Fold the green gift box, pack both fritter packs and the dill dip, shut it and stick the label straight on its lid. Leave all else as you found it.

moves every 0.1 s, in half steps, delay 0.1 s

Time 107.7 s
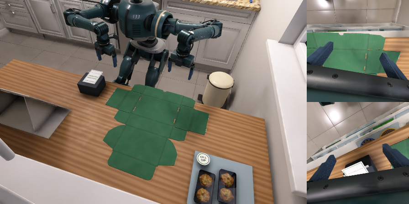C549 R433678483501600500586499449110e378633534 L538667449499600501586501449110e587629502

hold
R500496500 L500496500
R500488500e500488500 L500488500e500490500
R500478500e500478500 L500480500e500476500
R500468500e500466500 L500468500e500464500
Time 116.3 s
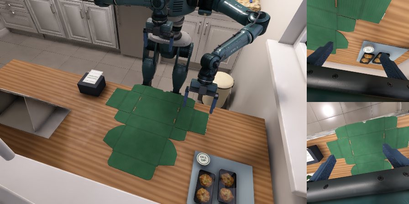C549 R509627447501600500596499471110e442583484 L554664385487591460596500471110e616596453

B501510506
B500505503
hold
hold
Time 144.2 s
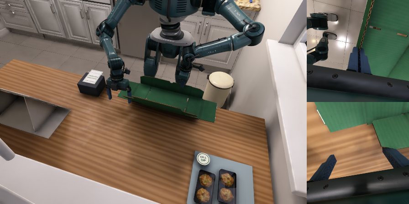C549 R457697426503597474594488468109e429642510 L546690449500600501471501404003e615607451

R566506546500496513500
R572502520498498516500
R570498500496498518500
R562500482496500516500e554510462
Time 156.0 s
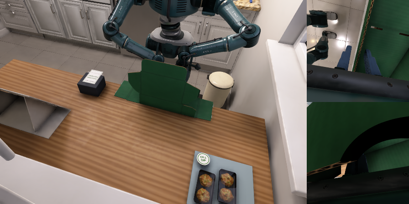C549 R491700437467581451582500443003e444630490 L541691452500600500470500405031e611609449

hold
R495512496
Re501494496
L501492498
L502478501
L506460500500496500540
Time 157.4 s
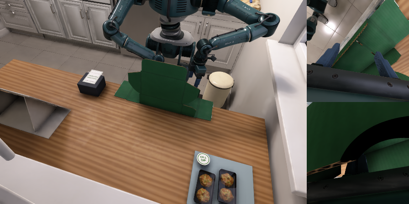C549 R491700437467580451582499443003e444628489 L560676443492600497524499403086e634601462

L566514437502432511500
L558528430503432514500e520500522
L552540423505432515500
L545548418505436515500
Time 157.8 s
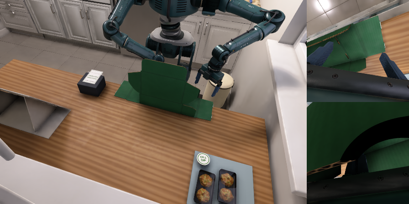C549 R491700437467580451582499443003e444628489 L573678430486599493567504426110e642601470

L538552414505440517500
L523552408500450517500
L503552405493462519500
L488548410487476517500
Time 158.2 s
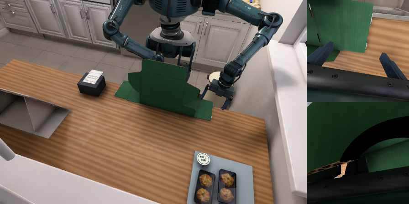C549 R491700437467580451583499444003e444628489 L581688411478597488591516462110e640605468

L482536427487488512500
L483522453489496507500
L489510479
L496504494
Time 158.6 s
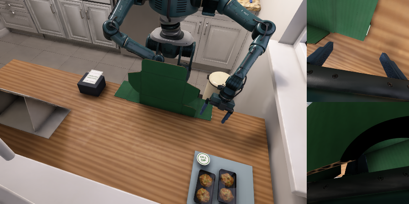C549 R491700437467580451583499444003e444628489 L579696396471593477593523472110e633611463

hold
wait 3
L500500500
hold
hold
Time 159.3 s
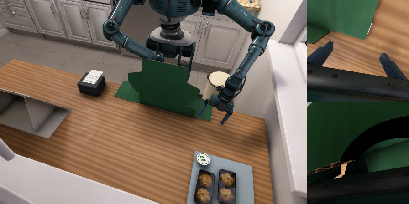C549 R491700437467580451583499444003e444628489 L578696396471593477593522472110e633611463

hold
L488504485494498504500e495498496
L474504473488498509500e488504491
L456504480488498510500e483506487
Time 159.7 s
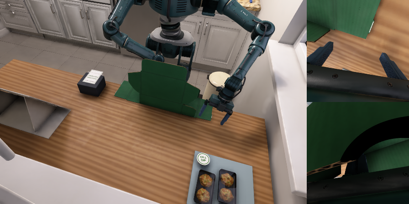C549 R491700437467580451583499444003e444628489 L577696394469591473593523472110e632611463

L449504498491496507500e489504494
L463502525493498502500
L483500547493500495500
L495500560495500492500
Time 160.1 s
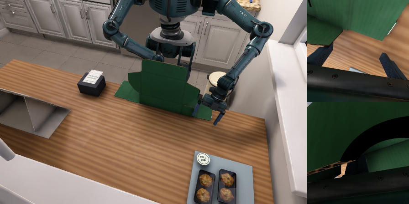C549 R491700437467580451583499444003e445628489 L569697396467588467593524472110e630612461

L489500564495500490500
L474500559495500485500
L459498549494500483500
L445496533494500481500
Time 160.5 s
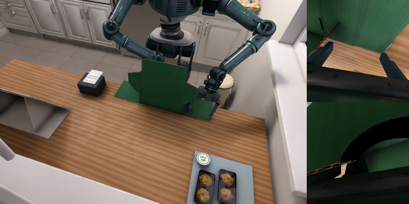C549 R491700437467580451583499444003e445628489 L566696409475590463595514471110e635611465

L439496520492500480500e451512465
L440498508492500486500e447508464
L440500501492500493500e451514471
L444500495492500497500
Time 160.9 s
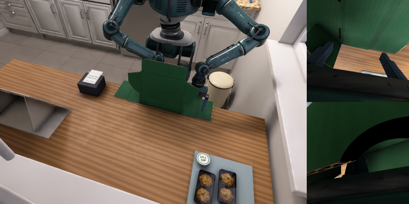C549 R491700437467580451582500443003e445628489 L554695413486590458596501471110e626613459

L452500491496500500500
L465500485497500501500
L480502486
L504500495504500500500
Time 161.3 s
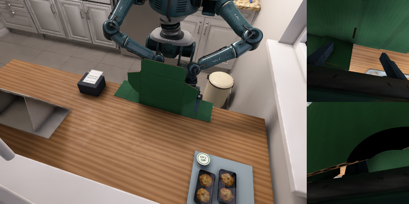C549 R491700437466580451582500442003e445628489 L545695411487588455596500471110e618616455

R501512498494496500500 L527500508511500498500
L553500513515498495500
R499512497 L571500511517498495500
L583500507517500495500
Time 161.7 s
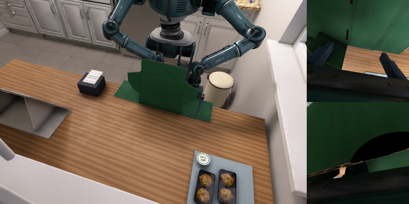C549 R491700437467580450583500444003e444628489 L552695413489592462596500471110e621614456

L590500505515500495500e552470528
L595500520515500495500
L593498536515500495500
L592500551515500495500
